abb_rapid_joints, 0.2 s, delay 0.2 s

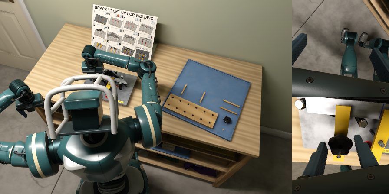R joints 86 17 -79 81 -95 99 78, 504 -48 120, 0 1 -100, -26 -97 -1, 47. L joints 102 70 -90 127 -79 97 -122, 347 269 156, 0 0 -100, 0 -100 0, 110. Torso joints 374. Base. Camera -363 -70 1200, 52 -17 -84, -29 -96 1
T_ROB_R: MoveAbsJ [85.9,17.4,-78.7,81.1,-95.3,99.1,77.8], vmax, fine, tool0;
T_ROB_R: g_MoveTo 46.8;
T_ROB_L: MoveAbsJ [102.3,69.5,-89.9,127.3,-79.5,96.6,-121.6], vmax, fine, tool0;
T_ROB_L: g_MoveTo 110.0;
Set_torso [373.8];
Set_base [0.0,0.0,0.0];

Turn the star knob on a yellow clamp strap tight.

T_ROB_R: MoveAbsJ [86.9,17.4,-79.9,81.0,-94.1,98.7,28.0], vmax, fine, tool0;
